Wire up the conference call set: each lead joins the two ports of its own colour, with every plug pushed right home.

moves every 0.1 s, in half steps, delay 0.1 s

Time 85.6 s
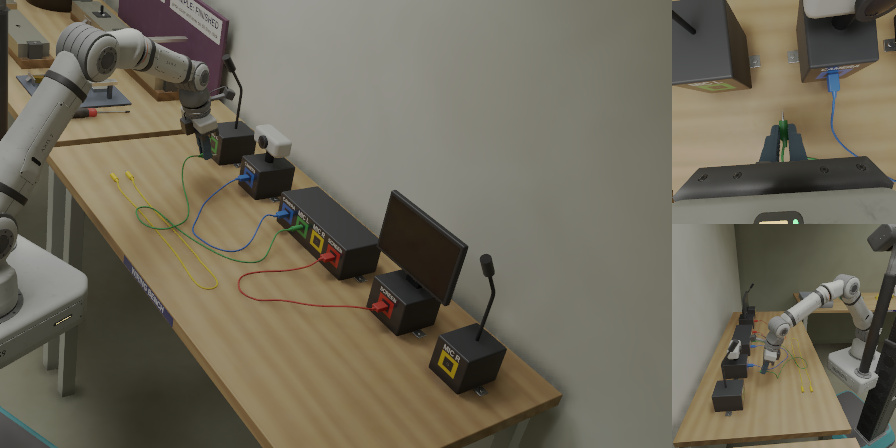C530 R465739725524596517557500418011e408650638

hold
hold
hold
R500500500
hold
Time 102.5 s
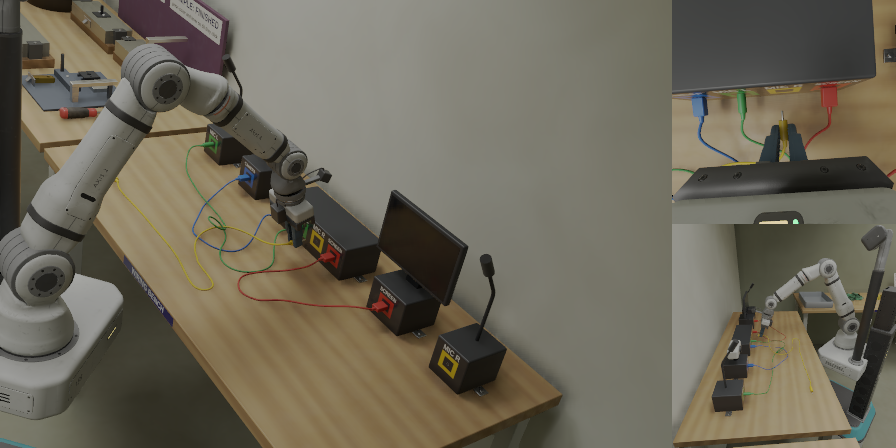C530 R528744647524596517559500419011e449638592

R509500505
hold
hold
hold
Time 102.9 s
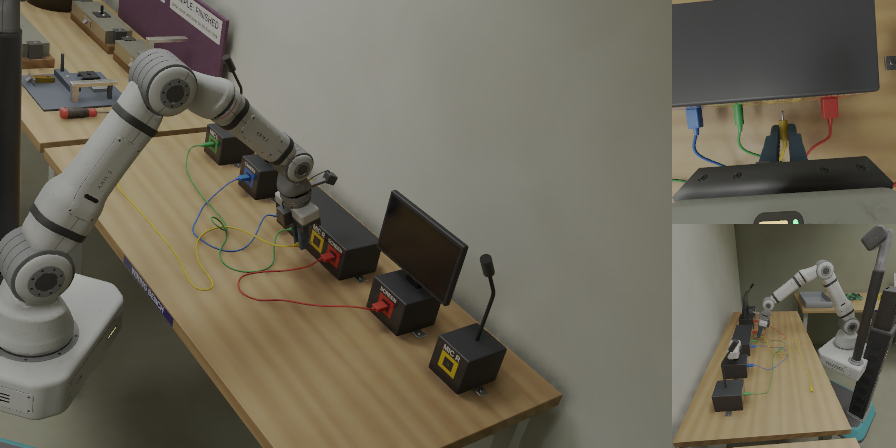C530 R530746649524596517559500419011e451639593

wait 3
R502498501
R506498500
R509500504
R512500507
R513500511
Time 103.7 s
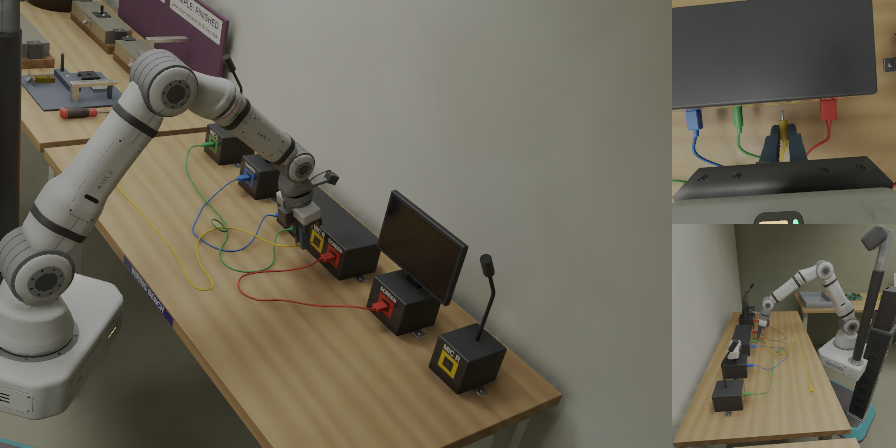C530 R531745649524596517559500419011e452640593

R514500509
R515500510
R515498512
R517498513
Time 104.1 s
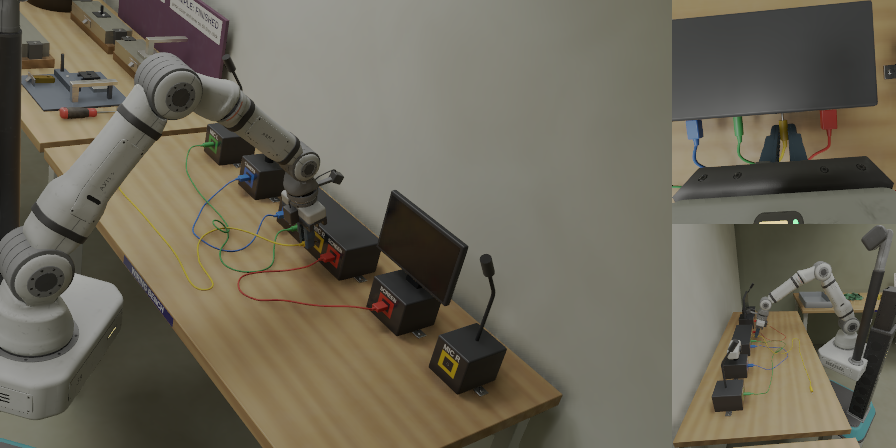C530 R534745651524596517559500419011e454641595

R516498515
R522500517
R523500519
hold
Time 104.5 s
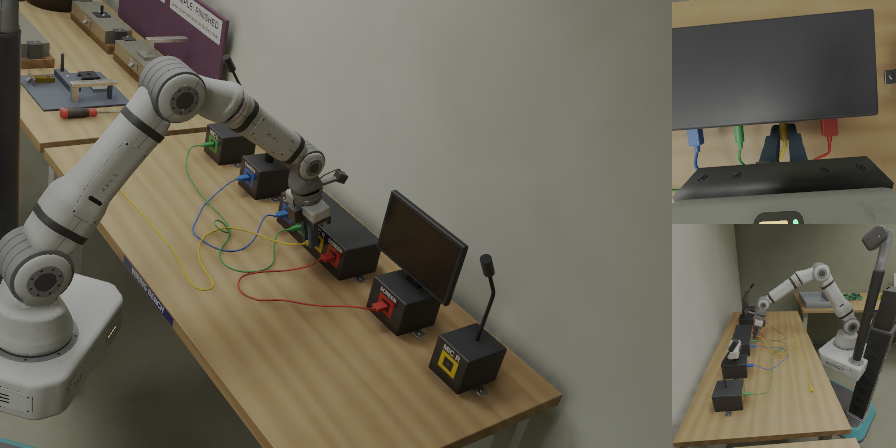C530 R536745652522596516558500419011e456643596

R518500515
hold
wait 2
R508500507
R499500502
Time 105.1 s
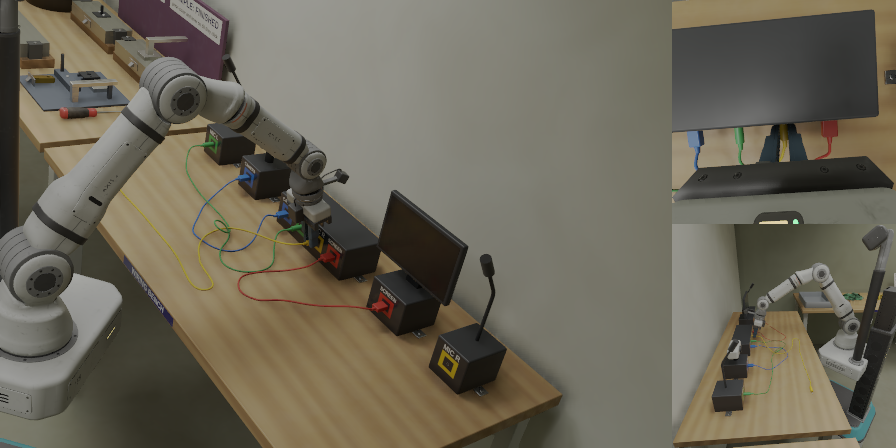C530 R536745652522596515558500419011e457643597

R498500499
hold
R498498499
hold
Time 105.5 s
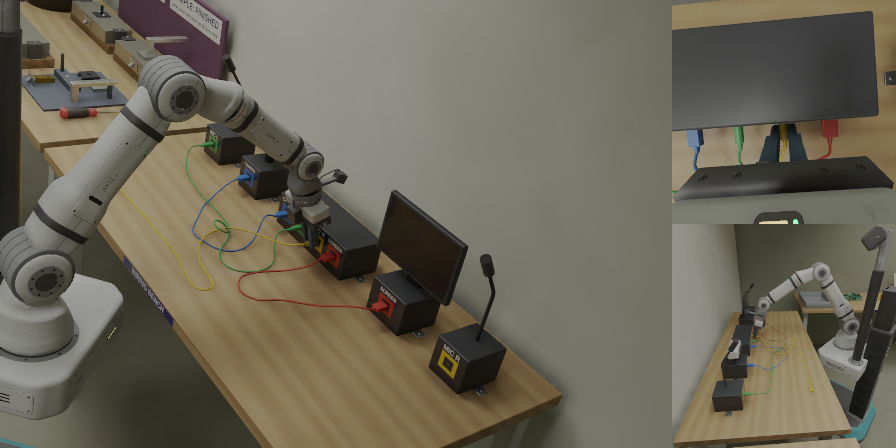C530 R536745652524596517559500419011e455642596

R498498499500500500514
hold
hold
hold
hold
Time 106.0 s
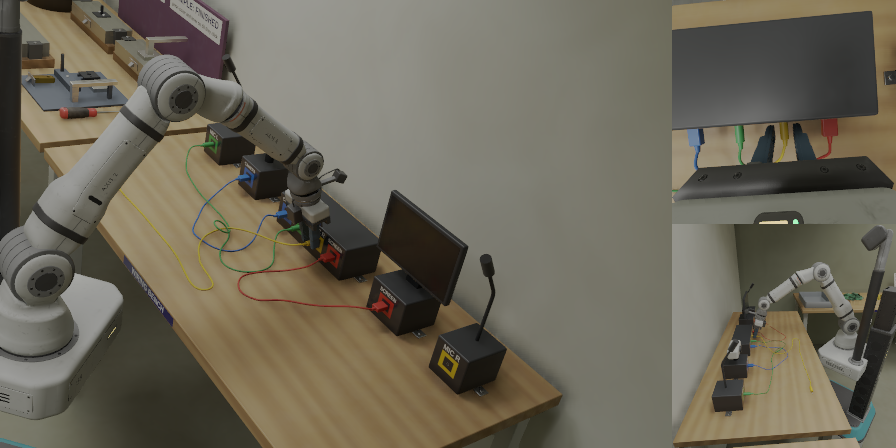C530 R536745652524596517559500419025e455642596

hold
R488474491
R473448488500498500500
R445438494500490500500
R420452513500478500500
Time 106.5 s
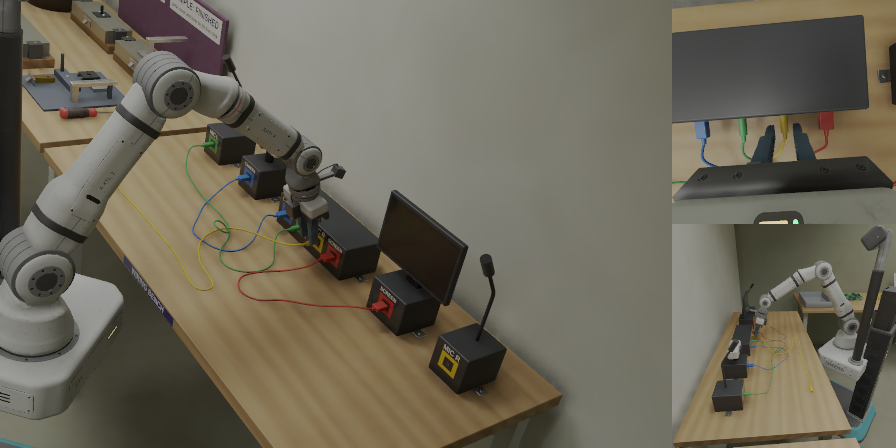C530 R533740651524596517559500419025e452639593

R399478535500466500500
R386498549500460500500
R380510558500456500500
R380512558500456500500
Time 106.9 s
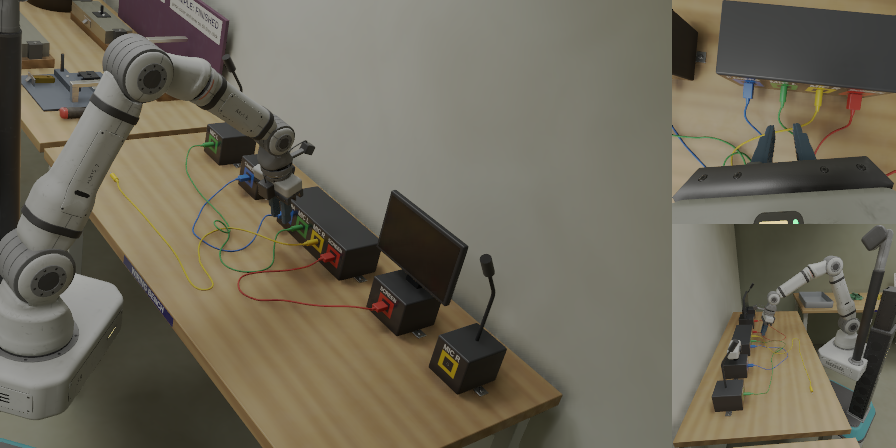C530 R513734657520595522575500434025e440633590

R380512558499456502500
R382510558499456502500
R381510556501456503500
R379510555501456503500
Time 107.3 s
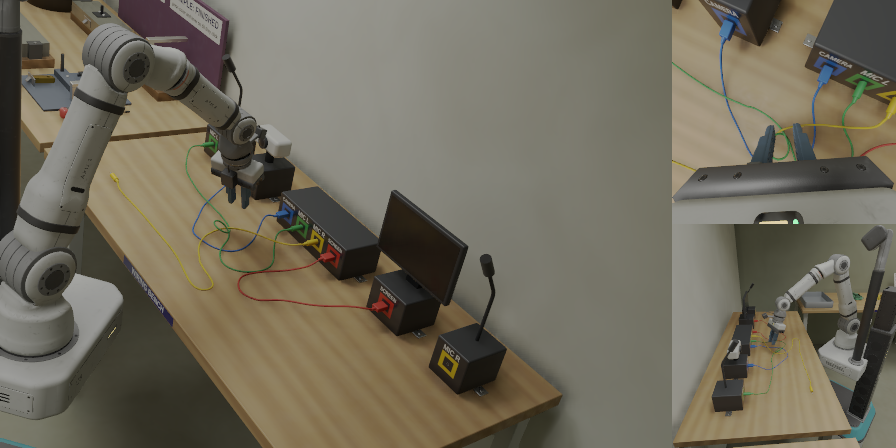C530 R488736669512596527592499461025e431631591

R380510558500454500500
R380510558500454500500
R381510556500456500500
R381510556501456503500
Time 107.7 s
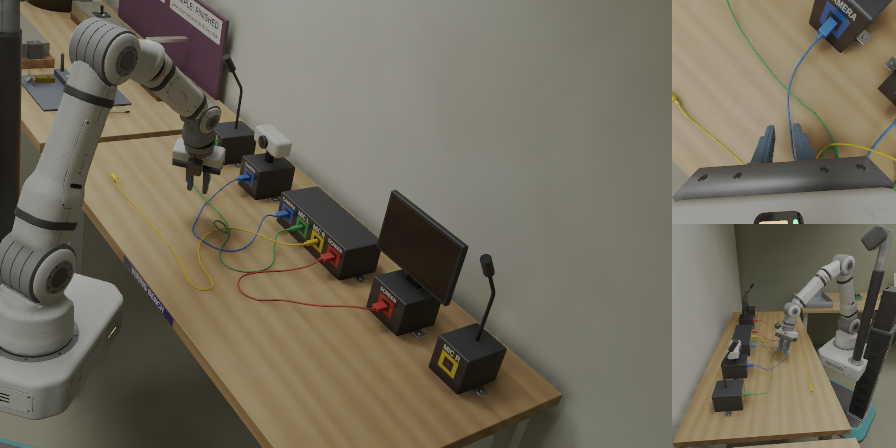C530 R463739681503596529600499493025e425631595

R380510558501456503500
R378510557499456502500
R379510555500456500500
R384510553502456501500
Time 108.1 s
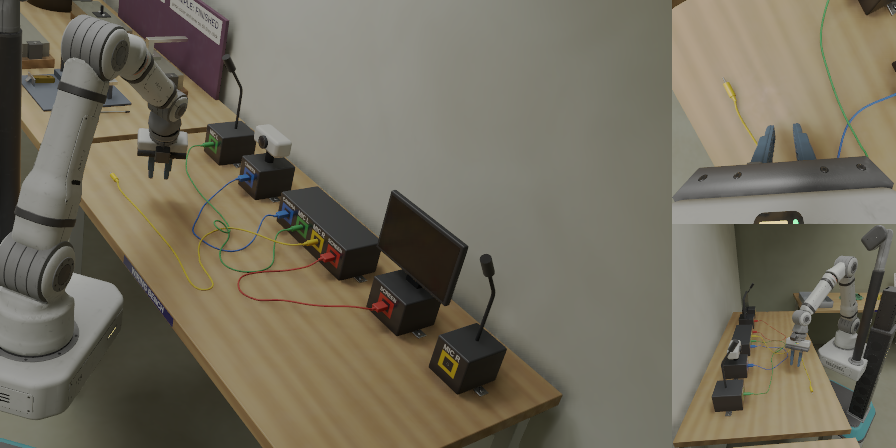C530 R438741693493596528597500525025e419633602

R400508546502462501500
R419506538499470502500
R445504526499480502500
R468502516502488501500
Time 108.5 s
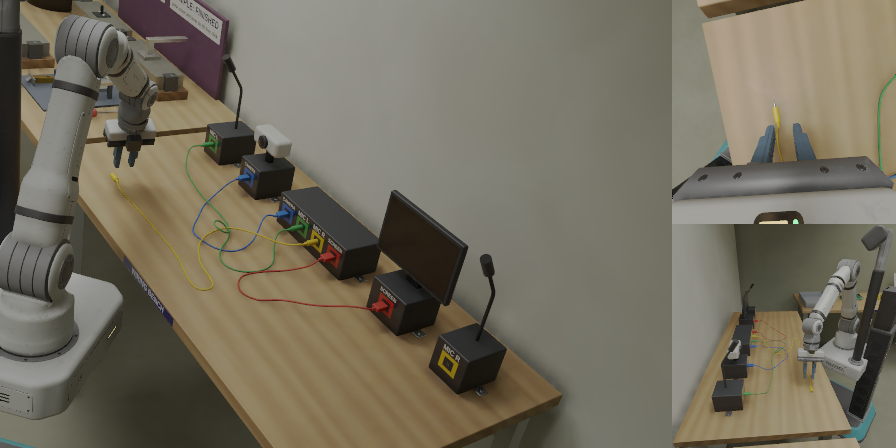C530 R416743703486596525586500550025e414636609

R487500506502494501500
hold
hold
R500500500
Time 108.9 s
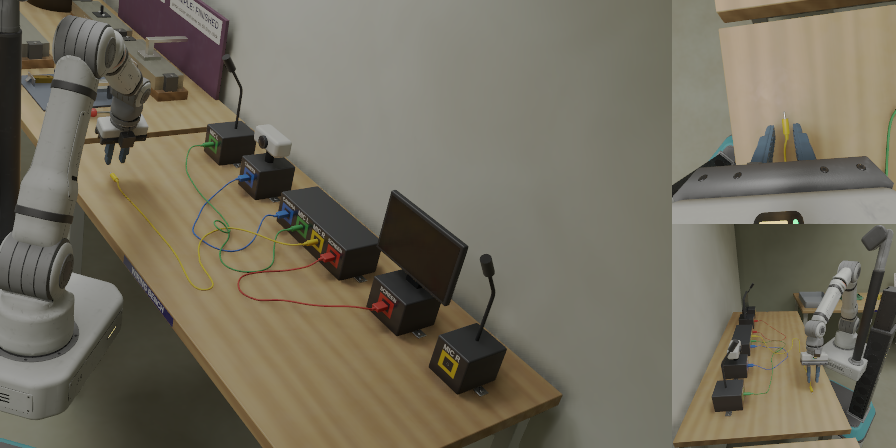C530 R412743705484595525583500555025e413637611

hold
hold
hold
R503528499500498500500
R503554499500494500500
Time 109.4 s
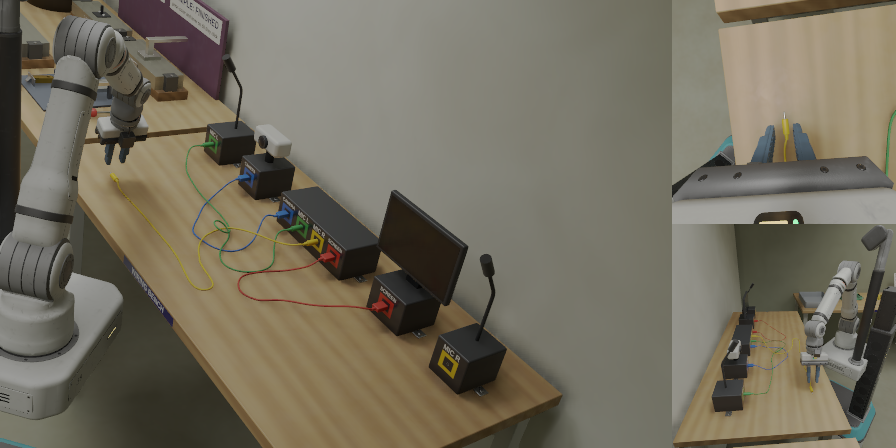C530 R412743705484595525583500555025e413637611

R503556499
R503540499
R501524498
R500516500
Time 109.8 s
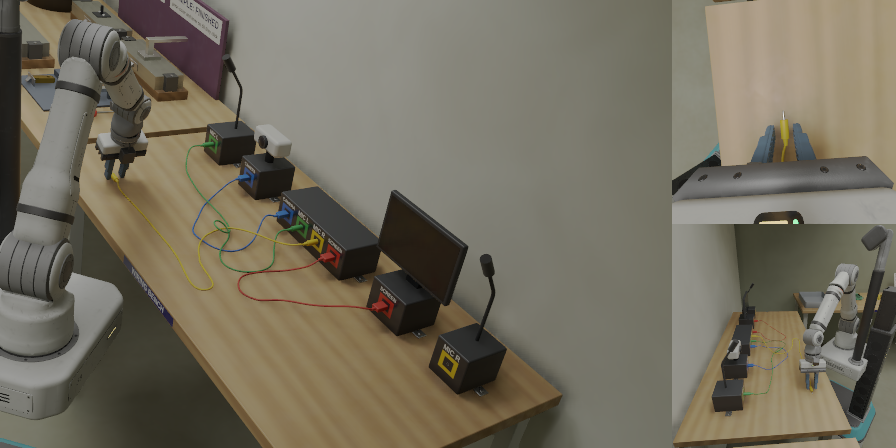C530 R413754704483595525582500557025e414640616

hold
hold
R500502500498500499475
hold
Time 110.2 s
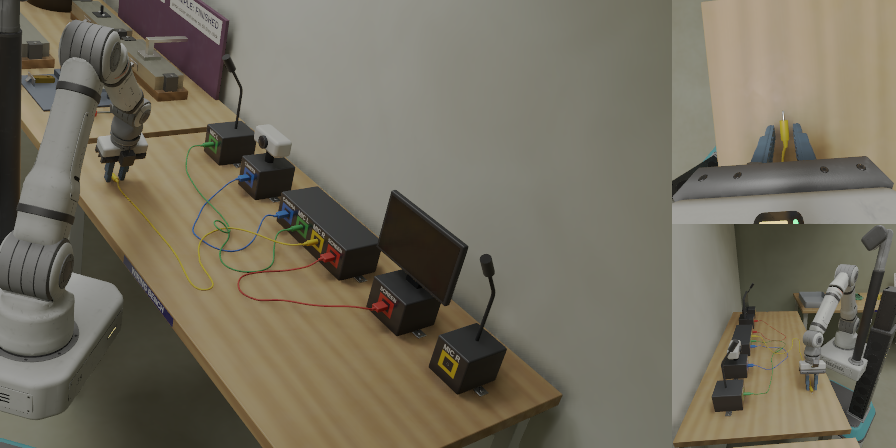C530 R413755704483595525582500557025e414640617

hold
hold
hold
hold
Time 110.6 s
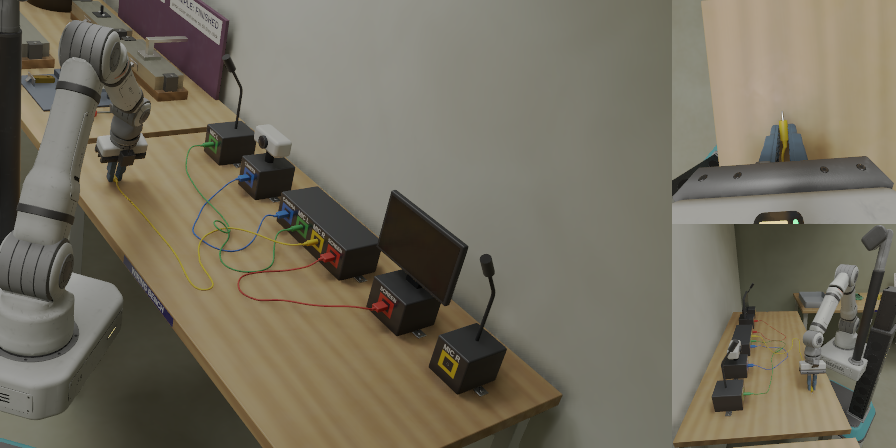C530 R412755704483596524582500557011e414641617

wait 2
R508472496
R515444489
R528424476502504501500
R546426464500508500500
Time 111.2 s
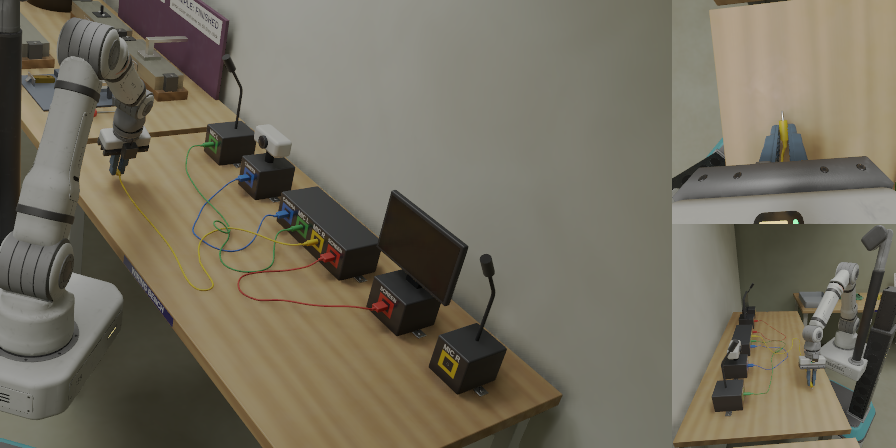C530 R414747703483596524582500557011e414638614

R569446447500514500500
R588472430500522500500
R598492421500526500500
R600500420498528499500
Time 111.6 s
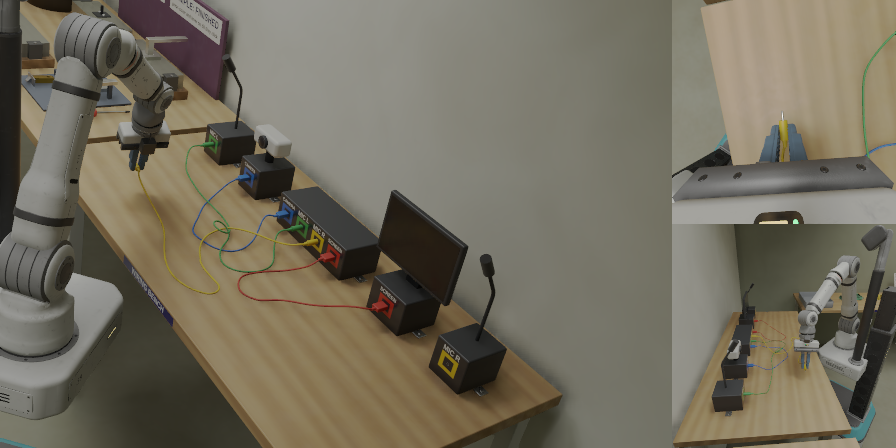C530 R430738691486595527589500546011e417632600

R600502420498528499500
R603502419498528499500
R603502419498528499500
R603502419499528497500
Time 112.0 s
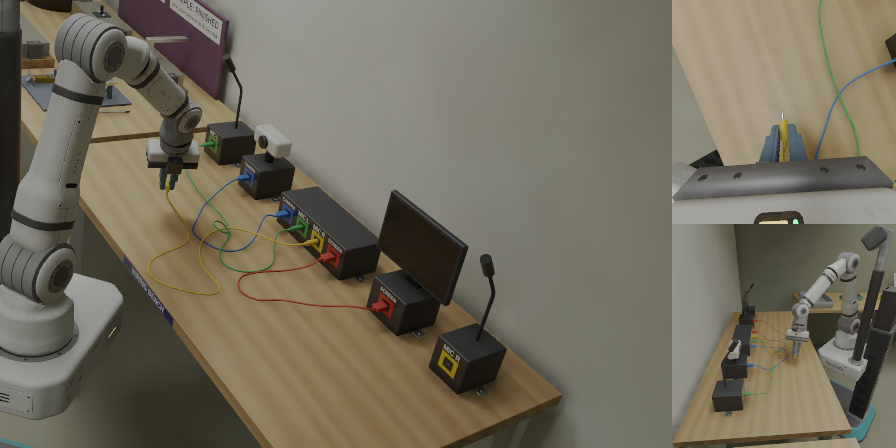C530 R451738673491595529596501528011e421628589

R603502419499528497500
R603502419498528499500
R603502419498528499500
R603502419500530500500
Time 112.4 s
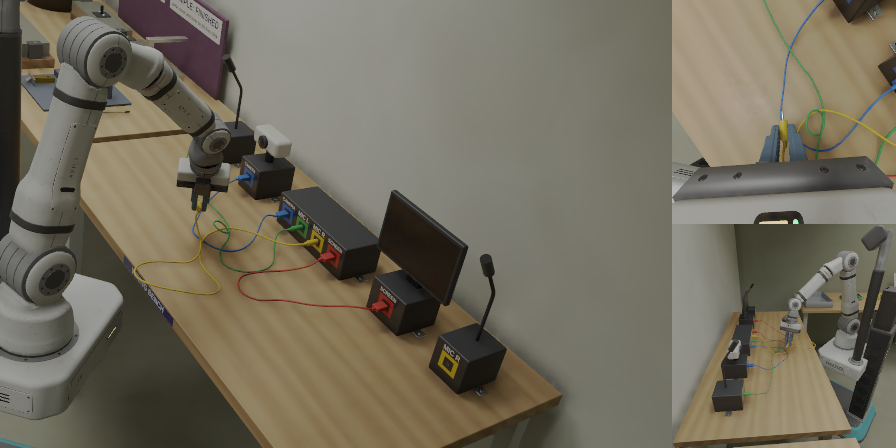C530 R472738656497595530600500508011e424627582

R604502417500530500500
R604502417498528499500
R605502420498528499500
R605500420499528497500
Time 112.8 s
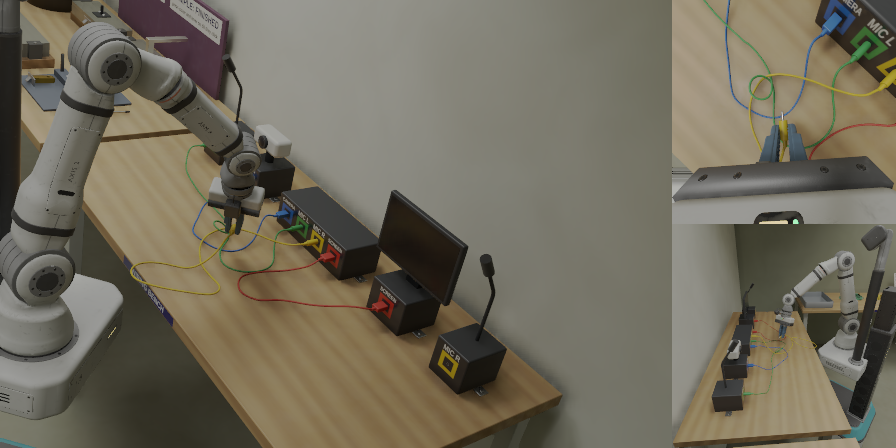C530 R494738639503595530599501487011e429627578

R604502417499528497500
R604502417498528499500
R606502418498528499500
R606500418498528499500
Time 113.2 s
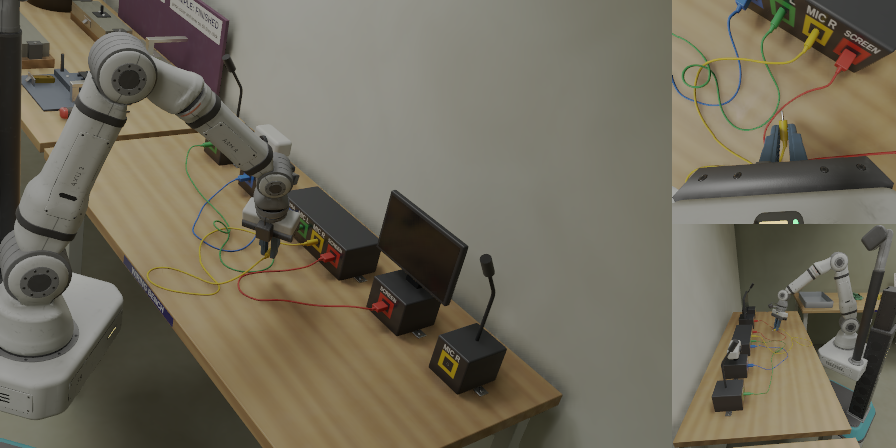C530 R515739621509595528594501467011e437629575

R604500417499528497500
R604502417501530498500
R603502419500530500500
R603500419498528499500
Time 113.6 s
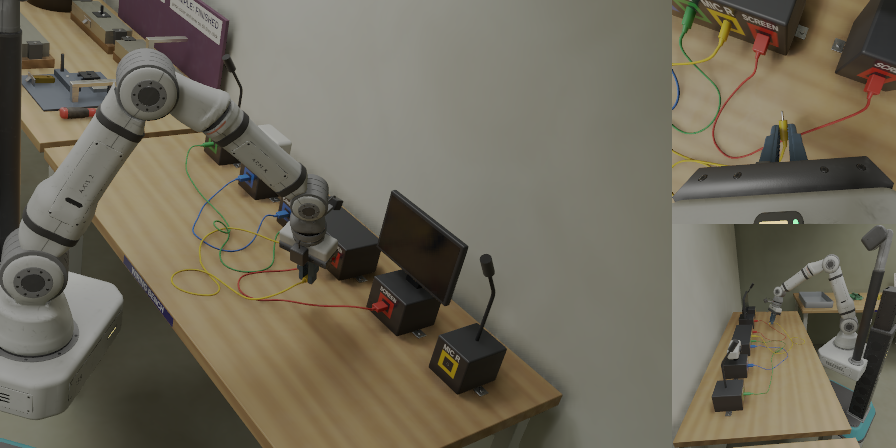C530 R537739604515595526585501448011e448633572

R604500417498528499500
R604500417500528500500
R604502417501528498500
R599502419499528497500
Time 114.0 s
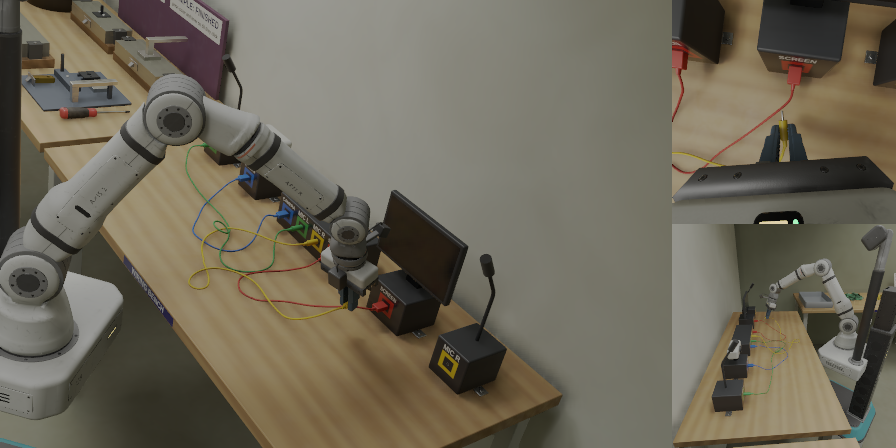C530 R558739586519596522573501432011e462639567

R586500430498524499500
R573500442498520499500
R551500459501514498500
R531498475501508498500
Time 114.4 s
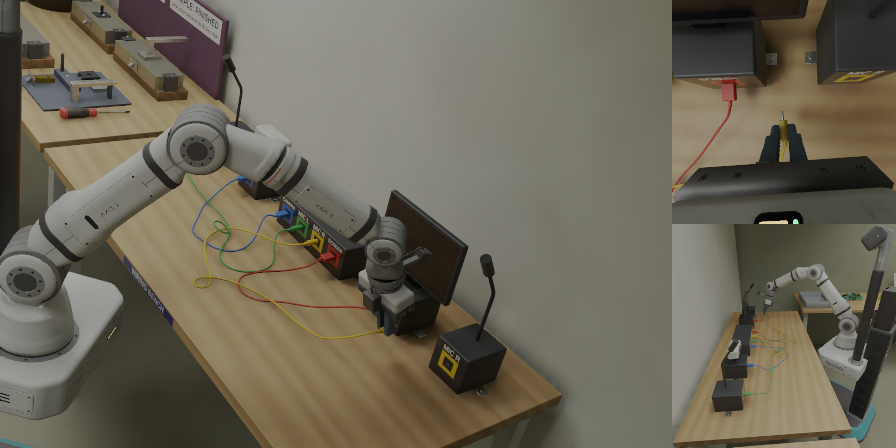C530 R575739572523596518561500421011e474648562

R513498488
R503500497498502499500
hold
hold
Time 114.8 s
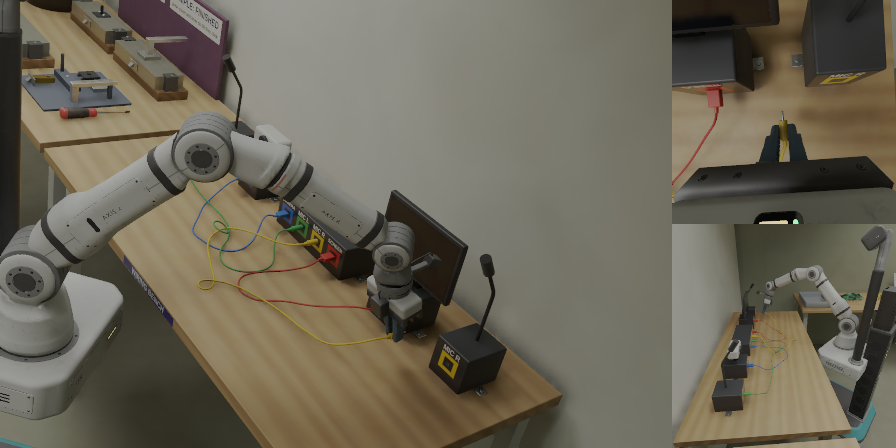C530 R578739570524596517559500419011e476650561

hold
R522502476
R545506455
R561514440502500501500
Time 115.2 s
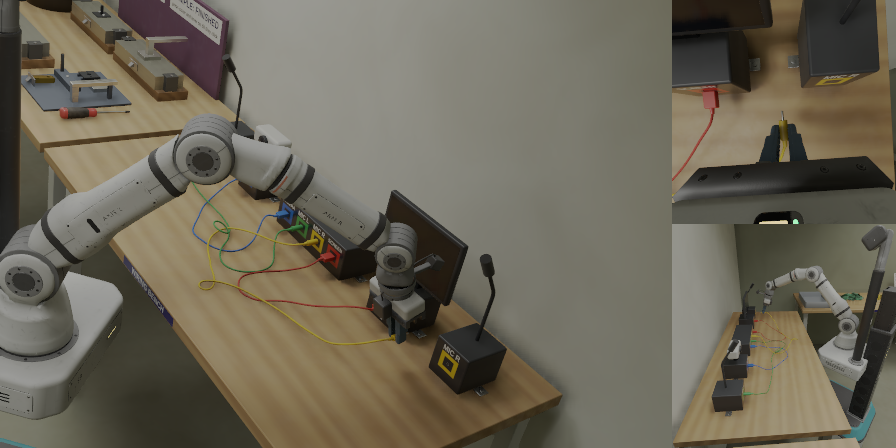C530 R581739567524596517559499419011e477651560

R564518443
R559522456
R552526475
R538518495
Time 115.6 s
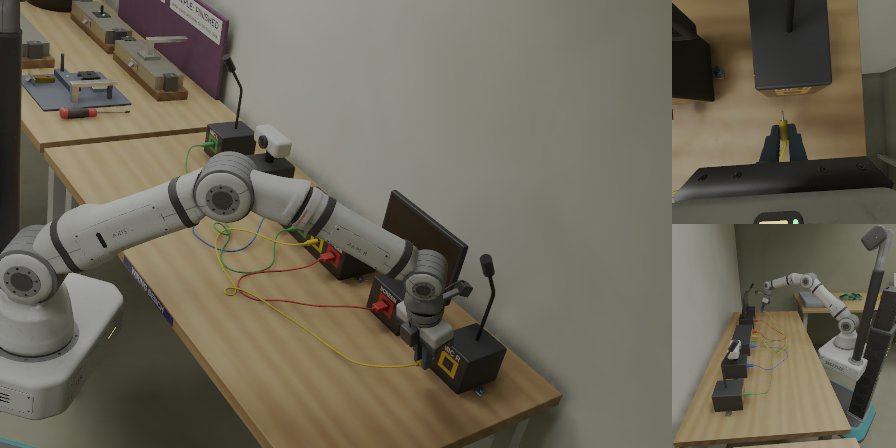C530 R593744556523596518559501419011e488664555

R524508505
R511500506
hold
hold
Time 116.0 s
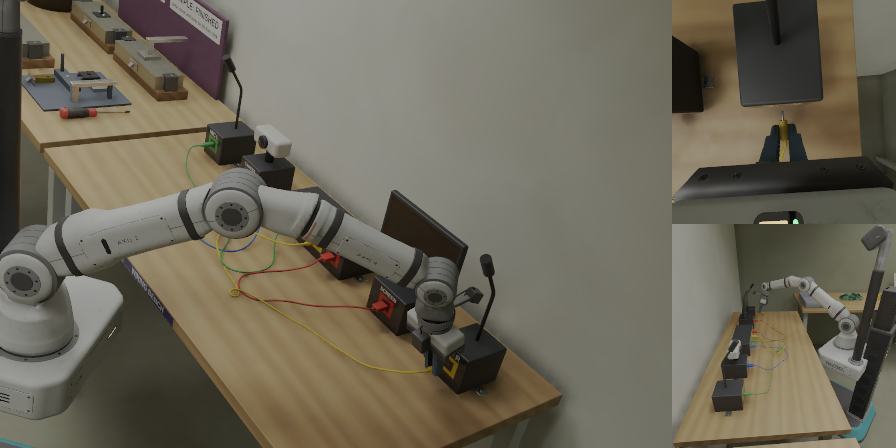C530 R598746556524595518559500419011e493671555

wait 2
R504500501
R506500502
R509500505
R512498509
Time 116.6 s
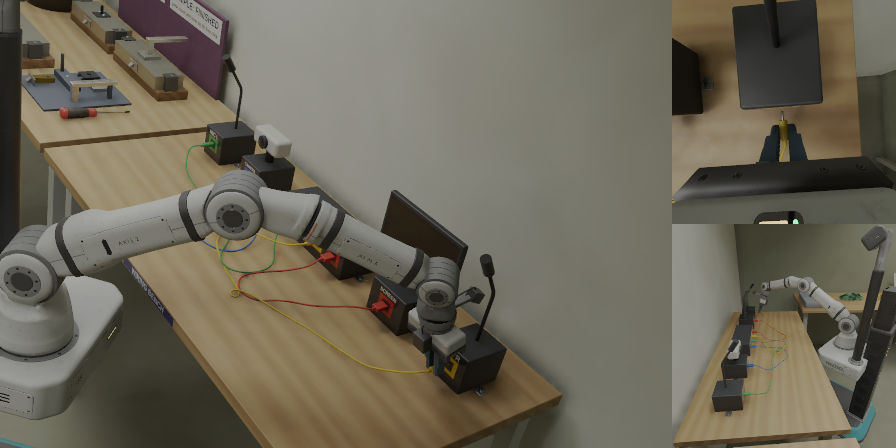C530 R599746557524595518559500419011e493672555

R515498512
R517498513
R516500515
R516498515
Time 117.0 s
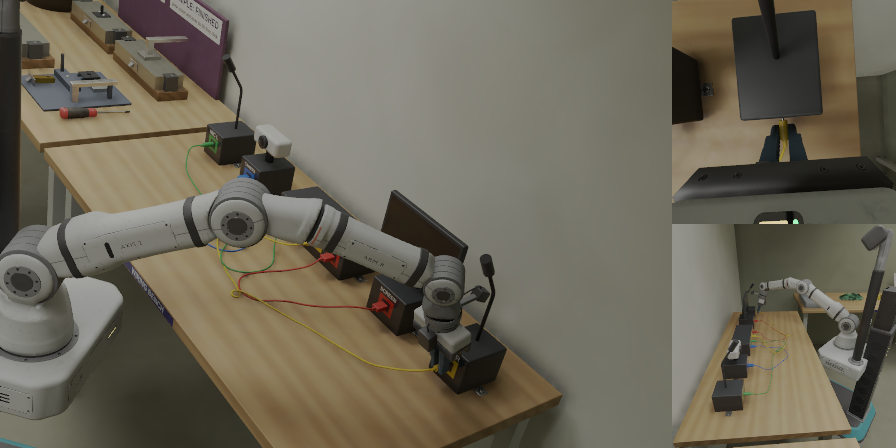C530 R601746558523596517559500419011e495675556

R521500518
R525500520
hold
hold
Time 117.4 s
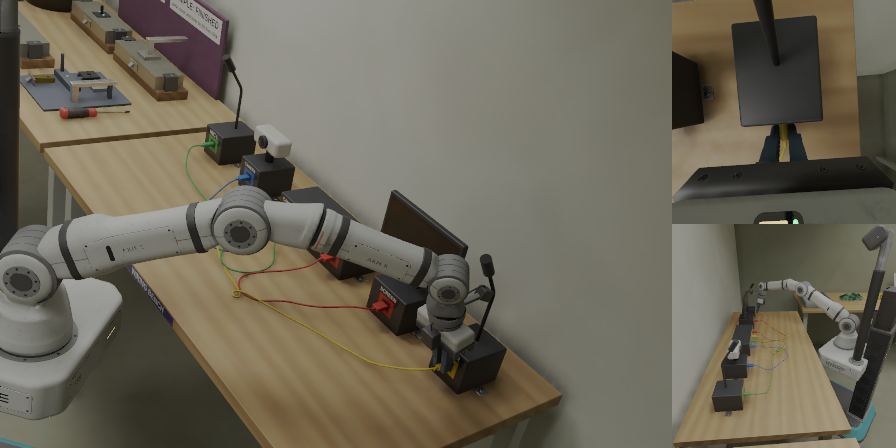C530 R602746559522596517559501419011e498679556

hold
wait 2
R507500509
R499500502
R497500501
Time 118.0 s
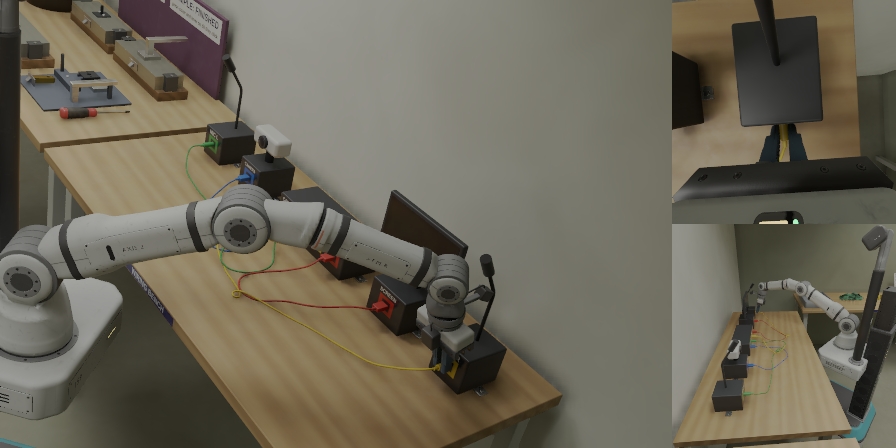C530 R602746559523596517559500419011e497679556

hold
hold
R497498501500498500529
hold
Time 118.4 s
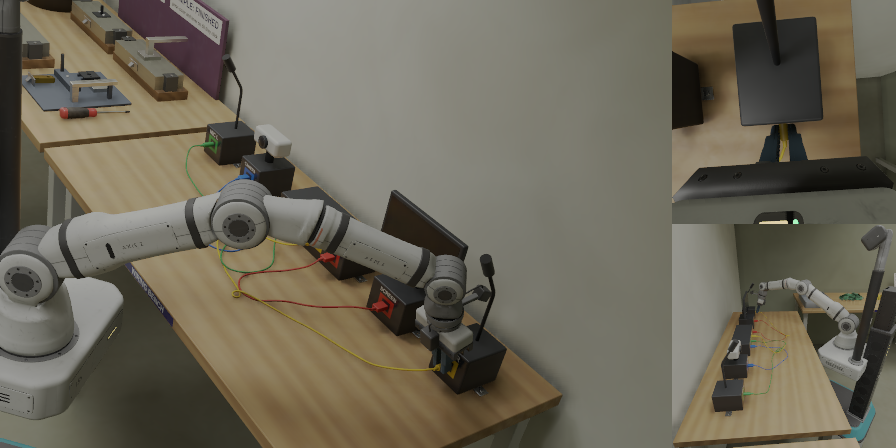C530 R602746559524596517559500419011e496676556

hold
hold
hold
hold
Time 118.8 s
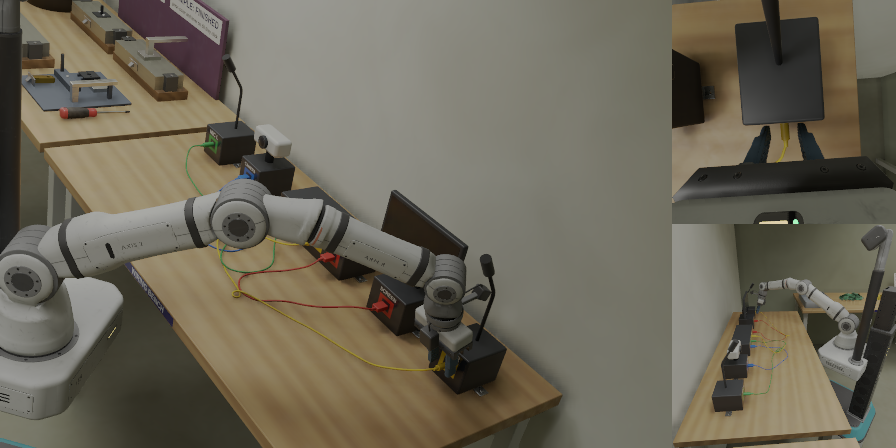C530 R602746559524596517559500419040e496676556

R499496497
R490476492
R480452486
R466434477
